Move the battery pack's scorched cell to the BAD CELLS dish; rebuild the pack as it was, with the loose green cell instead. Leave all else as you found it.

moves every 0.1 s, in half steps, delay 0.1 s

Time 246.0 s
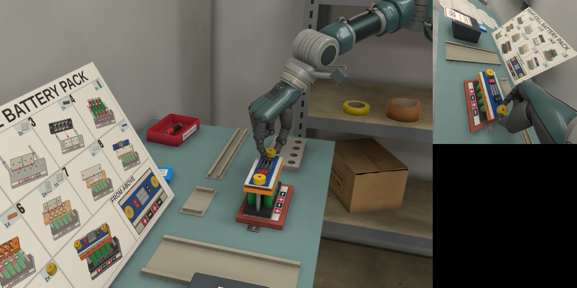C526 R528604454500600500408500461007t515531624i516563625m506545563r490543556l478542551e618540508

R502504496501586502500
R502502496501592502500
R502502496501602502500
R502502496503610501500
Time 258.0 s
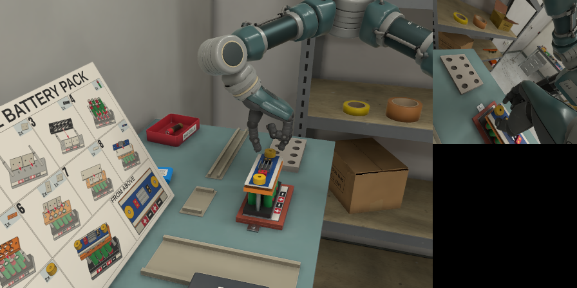C526 R528602453499600500597501523020t515522625i515571625m506543574r490541566l479540559e570539488

R502500499502436499500
R501498497502466499500
hold
hold
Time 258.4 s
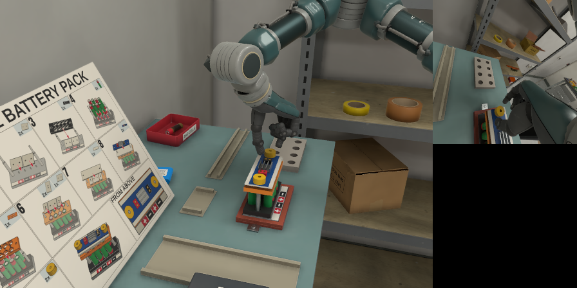C526 R528602454500600500581500558020t515522625i515571625m506543574r490541566l479540559e569533485

hold
hold
R503508498t500505500i500496500e500498500
R503514498t500506500i500495500
R502512499t500506500i500495500
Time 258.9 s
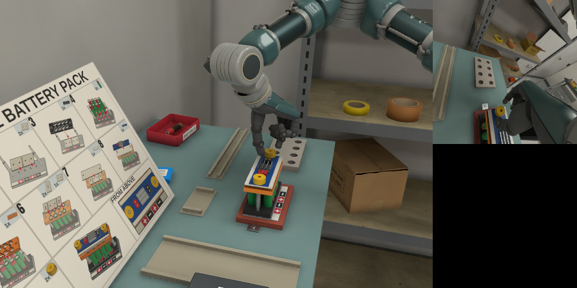C526 R528603454500600500582500558017t515524625i515569626m506543574r490541566l479540559e568533485

Rt500506500i500495500
R501500497t500505500i500495500
R501500497498504501500t500505500i500495500
R502500496500524500500t500504499i500496499
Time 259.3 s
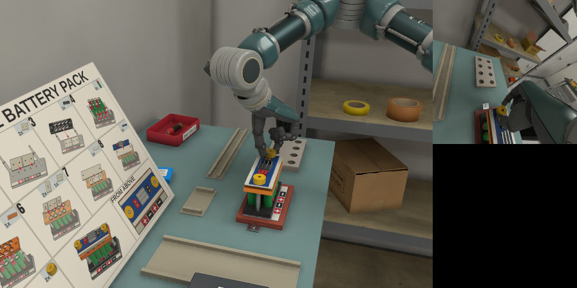C526 R528604454500600500582500557009t516530625i515565626m506543574r490541566l479540559e568534485

R501500497500548500500t500509497i501491497m500500498r500500499l500500499
R501500497501580502500t501514495i502486495m500500497r500500497l500500497e507510510
R502500499501604502500t501514495m500500497
R503500498501618502500t502513496i502486496m500500497r500500497l501500497e529512529
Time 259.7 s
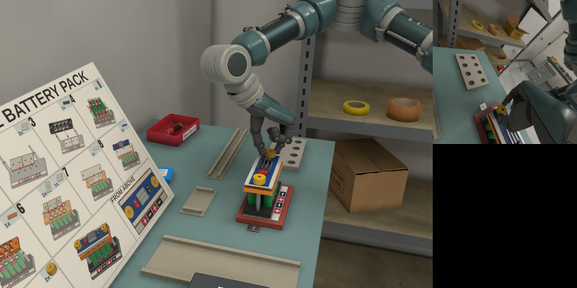C526 R528604454500600500599500510007t514532624i516563625m506543571r490541563l479540557e569536487

R503500498498620501500m500500497r500500497
R502498496499618503500i502487496m500500497l501501498e555506543
R502500496500618500500m500500497r500500497l500500498
R502500496500620500500e579524553
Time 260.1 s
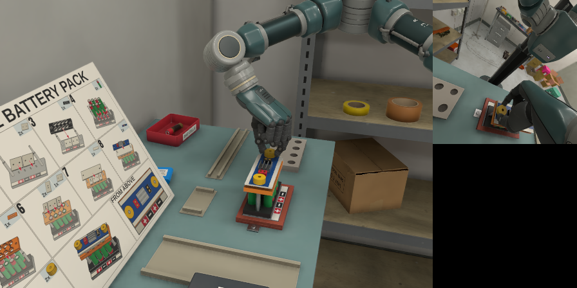C526 R528604454500600500581501441007t515531624i516563625m506543568r490541561l479540555e576537493

R502500496500620500500t502514496m500500497r500501497l500500498
R503500498501620502500e601530551
R502500496501618502500i501488496m500500497r500501498l500501498
R502500496501616502500
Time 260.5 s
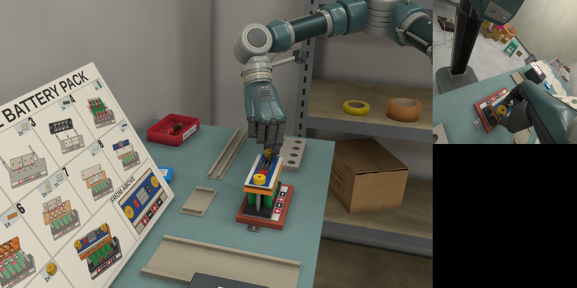C526 R528604454500600500510500401007t514531624i516562625m506543565r490541557l479540552e594541503

R501500497501614502500e591494519
R501500497499602503500t504515495m500502499r499501499l500501499
R501500497499588503500e556480501
R501500497500578500500
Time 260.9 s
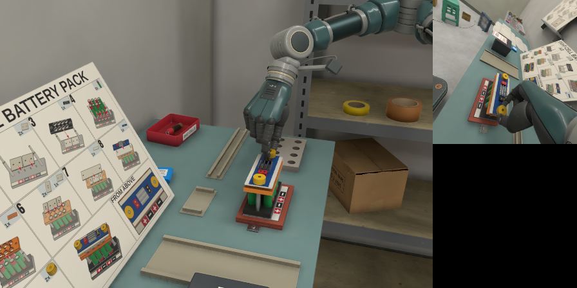C526 R528604454500600500434500425008t515531624i515563625m506545563r490542556l478542551e614540507

R501500494502576499500e527494501
R501500494502574499500e516516506
R501500497501574502500e508530509
R501500497501578502500e492528506
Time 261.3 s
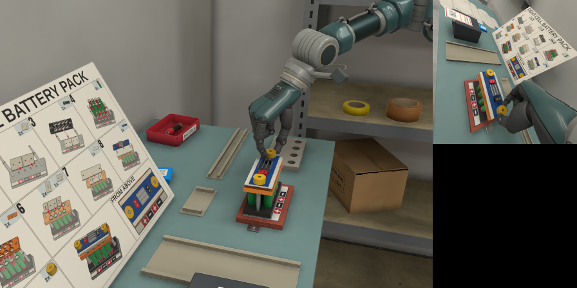C526 R528604454501600500408500461008t515531624i515563625m506545563r489542556l478542551e618540508

R501500497501586502500
R498498497500592500500
R498498497502602499500
R499498498503610501500
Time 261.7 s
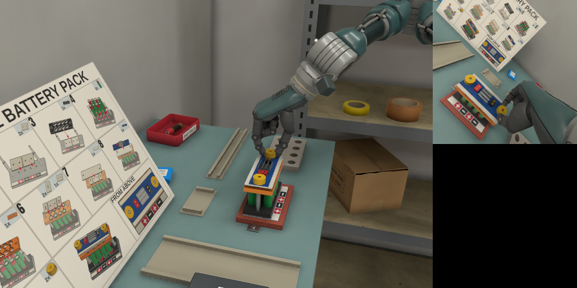C526 R528604454500600499402500519008t515531624i515563625m506545563r489542556l478542551e613542508

R499498498503616501500
R501496497503618501500e381466447
R501496497502602499500
R501496497502578499500
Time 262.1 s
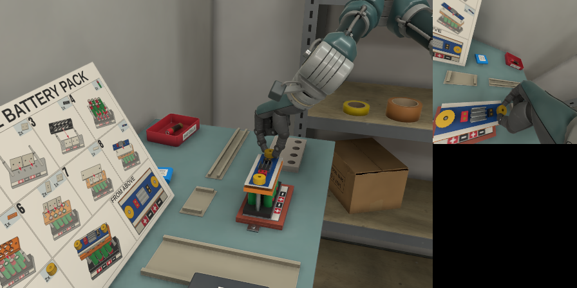C526 R528604454499600499445500583008t515531624i515563625m506545563r489542556l478542551e591535500

R501498497502548499500
hold
hold
hold
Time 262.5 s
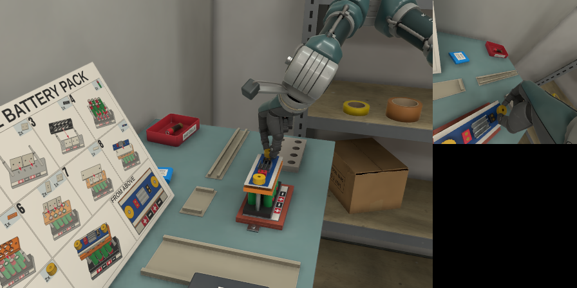C526 R528604454499600500470500595008t515531624i515563625m506545563r489542556l478542551e581534494

R501498497502498499500t502508498i501492498
R501496497502494499500t500501500i500499500
Rt500499500i500501500
R501494497500494500500t500499500i500501500
R501488497500478500500t500499500i500502500e525494512
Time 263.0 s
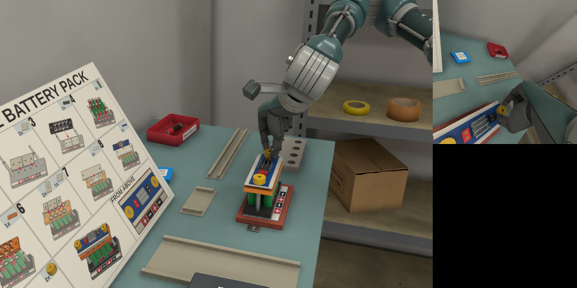C526 R528604454500600500468500595010t515530624i515564625m506545563r489542556l478542551e581534495

R502486499499452498500t500498500i500502500e550496525
R503490498499420498500t500494500i500505500m500499503r500499502l500499502e581510542
R503496498499396498500i500505500r500499504l500499503e606530555
R503500498500386500500t501495500m500500506r501497505l501497504
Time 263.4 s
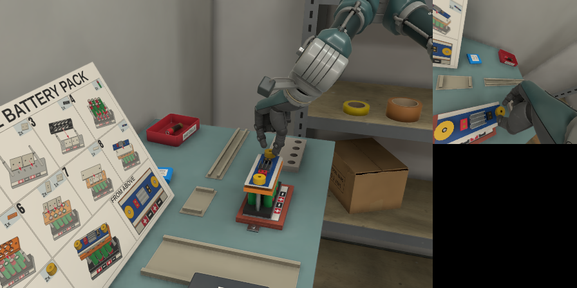C526 R528602454500600500433500574016t514526624i515569625m506545564r490542557l478541552e595535502

R503500498500386500500m500500506r500499506l501499505
R501502497500394500500m500500506e599546530
R499500496498404501500m500500502r500501503l501500503
R499500496498410501500m500500502r500500502l500500502
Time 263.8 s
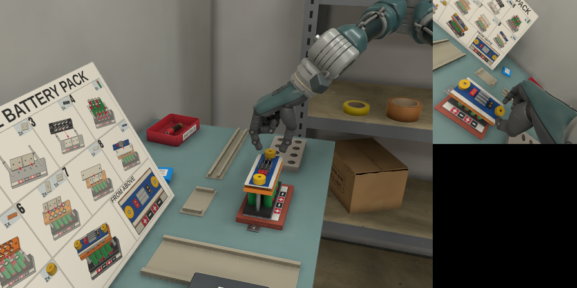C526 R528602454501600501401501515020t515522624i515571625m506544571r490540563l478540557e611542507

R501500497498414501500m500500502r500500502
R502500499498416501500l500500501
R502500499500416500500
R501498497500412500500m500499501e475532502
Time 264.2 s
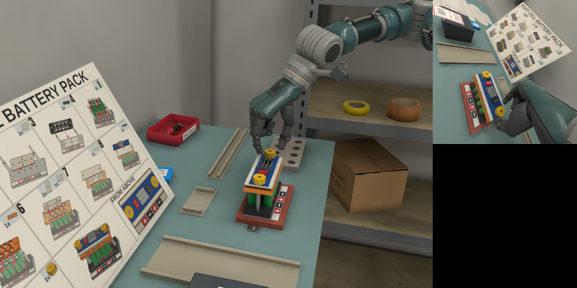C526 R528602454500600500410500456021t515522624i515571625m506544573r490540566l478539559e618547509

R499498496499408498500e462546504
R501500497499400498500
R503500498500390500500
R502498496500382500500e407502480
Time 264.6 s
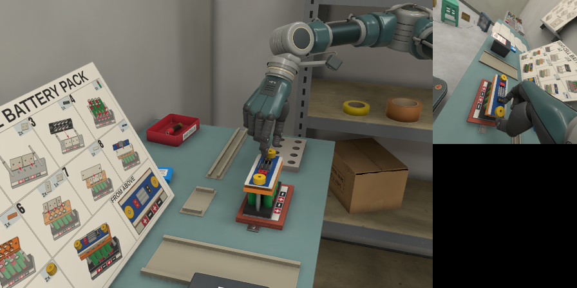C526 R528602454501600500453500412020t515522624i515571625m507543574r490540566l478539559e610553509

R502500496500380500500
R501498497500380500500
R501498497502380499500e400490458
R501498497502380499500
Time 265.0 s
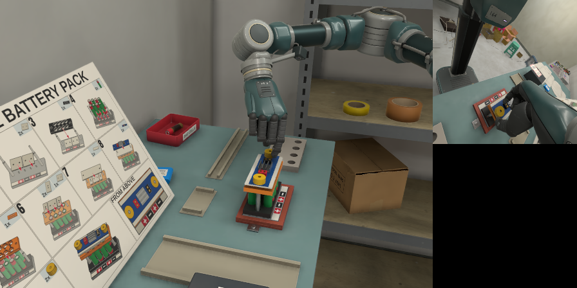C526 R528602454499600499542500409020t515522624i515571625m507543574r490540566l478539559e587554502

R501498497502380499500e417478452
R502500499502380499500e430452448
R502498499504380499500e445420445
R502496499504380499500e454410442
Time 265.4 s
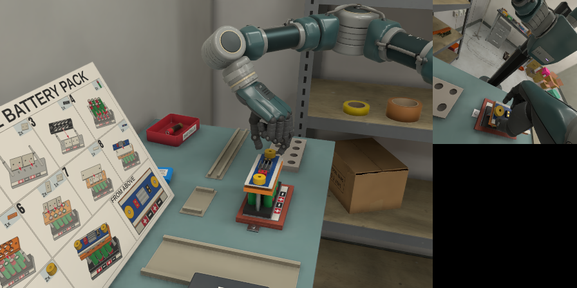C526 R528602453500600498592500461020t515522624i515571625m507543574r490540566l478539559e575549495

R502498499502382499500e470434455
R501498502502398499500e484462472
R503500501500420500500e495468482
R502498499500452500500
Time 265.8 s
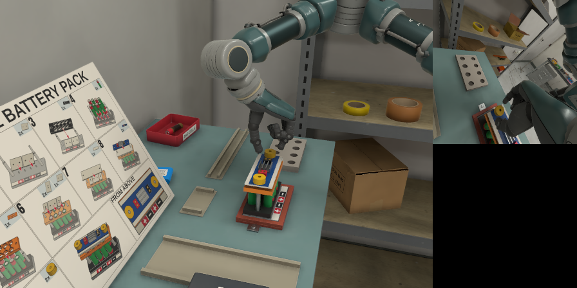C526 R528602454500600500592500539020t515522624i515571625m507543574r490540566l478539559e569536486

R499498496500480500500
hold
R501500497
hold
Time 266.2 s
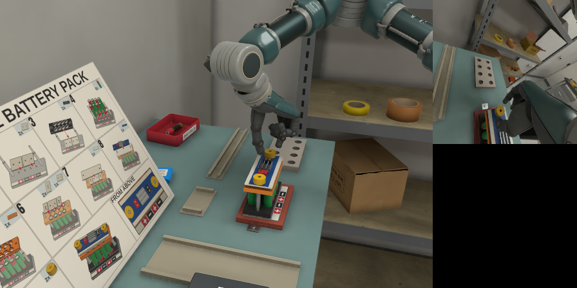C526 R528602454500600500582500558020t515522624i515571625m507543574r490540566l478539559e569533485

hold
hold
R502506499t500501500i500499500e499498498
R502514499t500505500i500495500
R503512498
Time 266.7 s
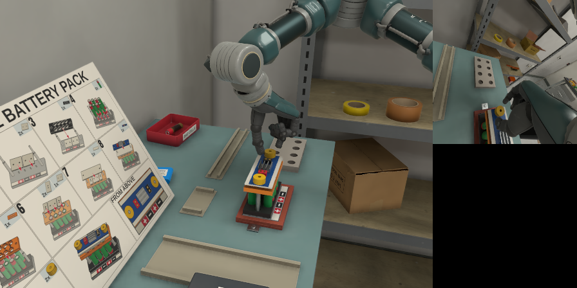C526 R528602454500600500582500557020t515522624i515571625m507543574r490540566l478539559e569532485

R502506496t500504500i500495500
Rt500504500i500495500
R501500497500502500500i500495500
R501500497500522500500t500504500i500499500
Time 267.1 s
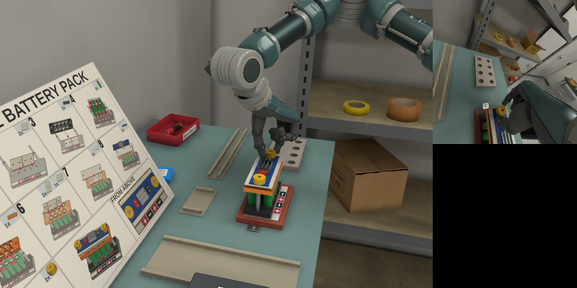C526 R528604454500600500582500557012t515528624i515565626m507543574r490540566l478539559e568533485

R501500497500548500500t500502500i501496499
R502500499501580502500t500507498i501490497m500500499r500500499l501500499e506510508
R502500499501604502500t501512496i502485495m500500497r500500497l501500497
R502498499501618502500t502513496i502485495e525512527
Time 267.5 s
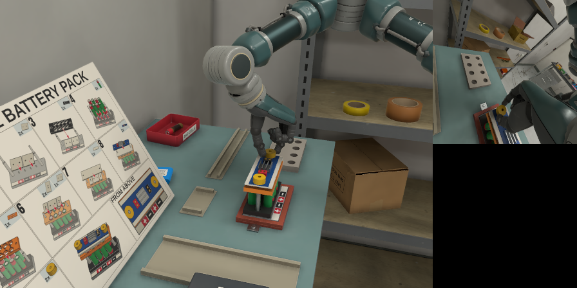C526 R528604454500600500595500530008t515530624i516563625m507543574r490540566l479539559e569534486

R501498497500620500500m500500497r500500497l501500497
R502498496500620500500i502486496m500500497r500500497e552508542
R502500496499618503500m500500497l500501498e569522553
R503498498499618503500t502513496m500500497r500500497l500500498
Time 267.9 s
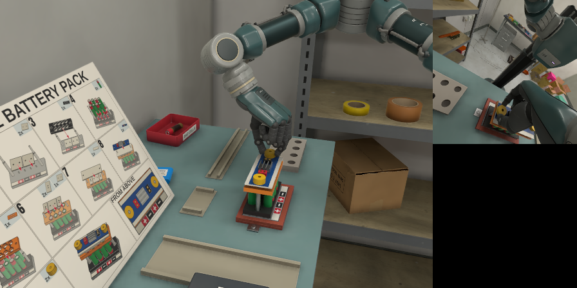C526 R528604454500600500581500441007t515531624i515562625m507543569r490540561l479539555e580537495

R502500499499620503500e594538558
R501500497500620500500m500500497r500501497l500501498
R502500496500620500500
R502500496501618502500m500500497r500501498l500501498e600498527
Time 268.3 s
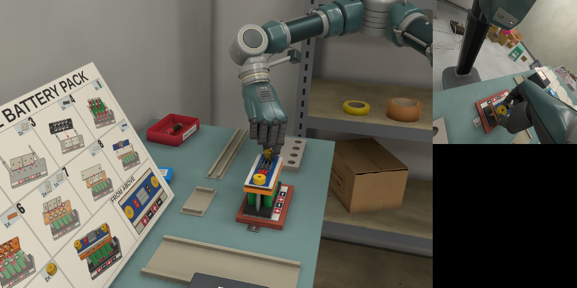C526 R528604454500600500520500402007t515531624i515562625m507543566r490540559l479540553e594542503

R503500498501614502500
R502498496501600502500e575482508
R501500497501586502500t503513496m500501499r500501499l500501499
R501500497503578501500
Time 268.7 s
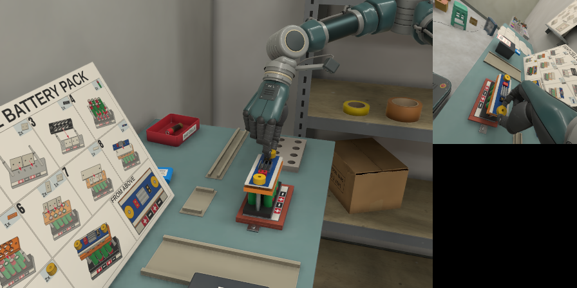C526 R528604454501600499445500416007t514530624i515562625m507543564r490541557l478541551e612541507

R502500496503576501500e530494502
R502500496501574502500i502487496r499501499e521512506
R502500496501574502500e507524507
R502500496502578499500e490526507
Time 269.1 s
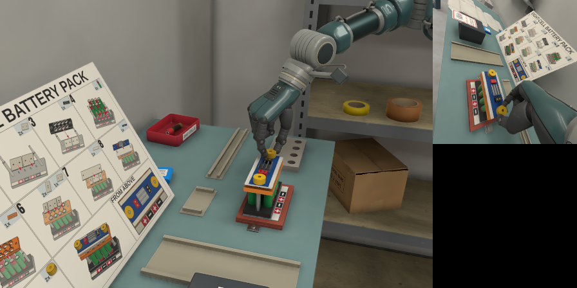C526 R528604454500600500411500455008t515530624i515562625m507544563r490542556l478542550e618539507

R501498497500586500500
R501498497501592502500
R501498497503600501500
R501498497502610499500
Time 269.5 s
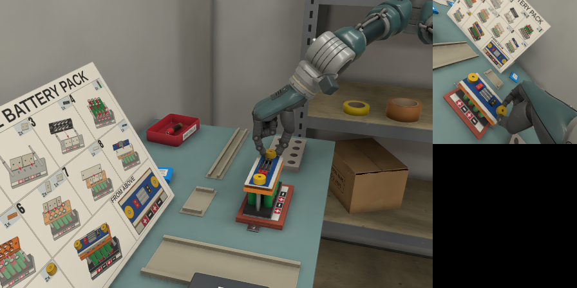C526 R528604454500600499401500511008t515530624i515562625m507544563r490543556l478542550e613541507

R501498497502616499500e381462454
R501496497503618501500
R501496497503602501500e401470445
R502496496502578499500
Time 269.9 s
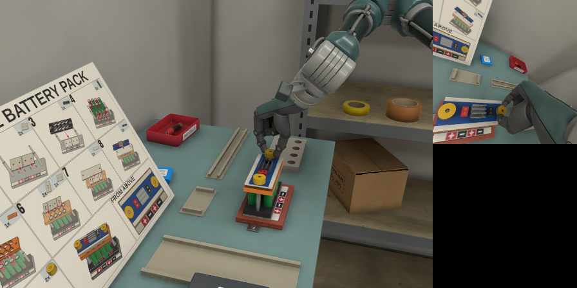C526 R528604454500600499437500578008t515530624i515562625m507544563r490543556l478542550e591534500

R502496496502546499500
R502496496502520499500
hold
hold
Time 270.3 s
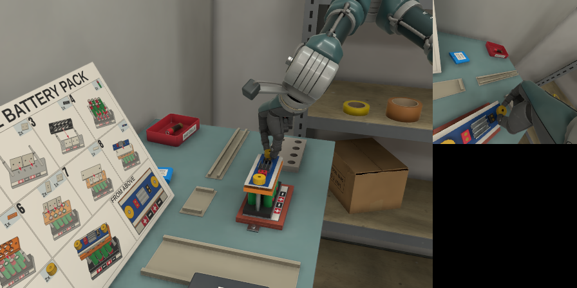C526 R528605454499600500470500595008t515530624i515562625m507544563r490543556l478542550e582531494

hold
R501498497
Rt503512497i502489497
R501498497500498500500t501505499i500495499
R501496497500496500500t500499500i500501500
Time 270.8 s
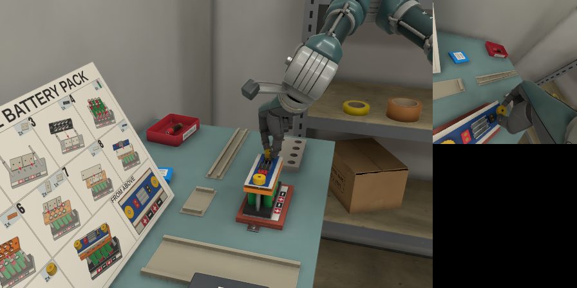C526 R528605454500600500470500595008t515530624i515562625m507544563r490543555l478542550e581531494

R501496497500496500500
R501494497500496500500t500498500i500501500
R502490496500480500500t500498500i500502500
R502486496500458500500t500496500i500505500m500500501r500500501
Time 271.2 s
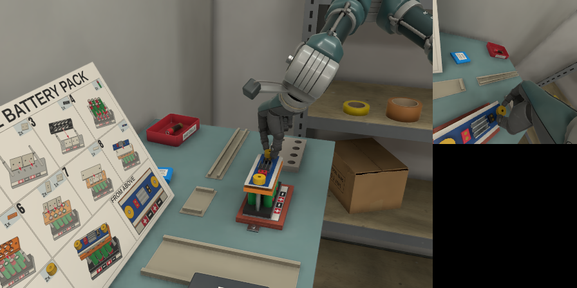C526 R528604454500600500468500595011t515529624i515564626m507544563r490543556l478542550e582531494

R503490498499426498500t500495500i500507499m500498504r500499502l500499501
R502496499499400498500m500500506r500498506l501498505e601524551
R503500501500388500500t500497500m499500506r500499504l501497505
R503500498500386500500m499500506r500499507l501499506
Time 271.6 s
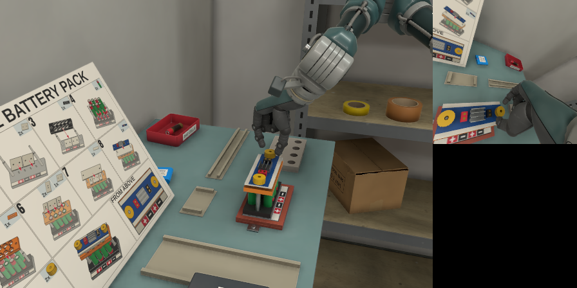C526 R528602454501600499429501570018t515524624i515571625m507543567r490541558l478541552e595534501

R502500496500392500500m500500505
R499500496500402500500m500500502r500500504l500500503e579538522
R501500497498408501500m500500502
R501500497498412501500r500500501l500500501
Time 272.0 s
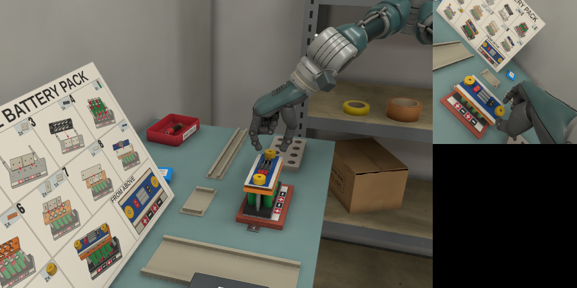C526 R528602454501600501400501503021t515522624i515572625m506543573r490540565l479539558e614542508

R501500497498416501500
R501500497500418500500
R501500497500414500500e481532503
R501500497500408500500e467546505
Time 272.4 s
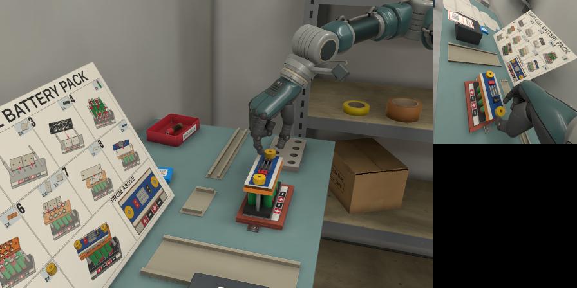C526 R528602454500600500419500441021t515522624i515572625m506543574r490540566l478539559e616548509

R502500499499400498500
R502500499499392498500
R502498496500384500500
R501498494500380500500
